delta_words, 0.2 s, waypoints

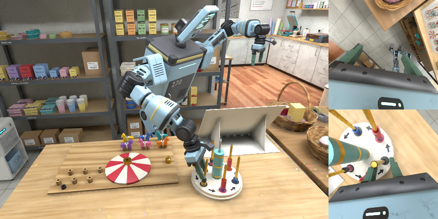R 152 635 687, 36 92 -18, -44 0 -90, 35. L 622 347 1430, 0 100 0, -69 0 -72, 110. Base. Camera 727, -1 44 90, 100 2 0

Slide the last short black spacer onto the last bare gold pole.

R right 1 up 49 tipaway 0 L right 0 B500500500
